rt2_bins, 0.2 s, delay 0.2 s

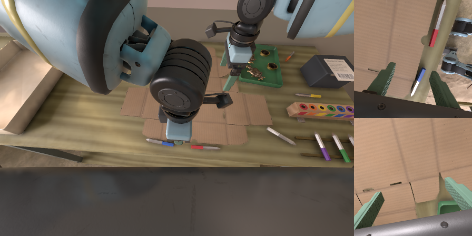R 564 -172 82, 1 0 -100, 100 -7 1, 110. L 355 -8 77, 7 -1 -100, -99 8 -7, 62. Base. Head 0 62. Camera 214 0 410, 47 0 -88, 0 -100 0

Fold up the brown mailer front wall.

0 127 130 120 128 128 128 0 129 126 119 128 128 128 111 128 128 128 128 128
